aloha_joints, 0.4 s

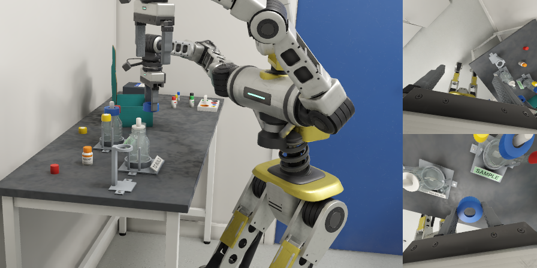R joints 75 115 -57 132 -72 100 -150, 217 -419 170, 0 -1 -100, -16 -99 1, 53. L joints 142 -8 -136 35 -22 110 -148, 467 34 415, 0 0 -100, 0 -100 0, 110. Torso joints 349. Base. Camera 1062 1106 592, -55 -79 -28, -83 56 5
[2.482, -0.132, -2.371, 0.609, -0.386, 1.927, -2.575, 1.00, 1.306, 2.006, -0.986, 2.304, -1.261, 1.748, -2.623, 0.48, 0.349, 0.000, 0.000, 0.000]

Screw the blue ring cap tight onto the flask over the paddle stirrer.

[2.483, -0.131, -2.371, 0.609, -0.385, 1.927, -2.575, 1.00, 1.294, 1.518, -0.779, 2.224, -1.253, 1.983, -2.671, 0.39, 0.349, 0.000, 0.000, 0.000]
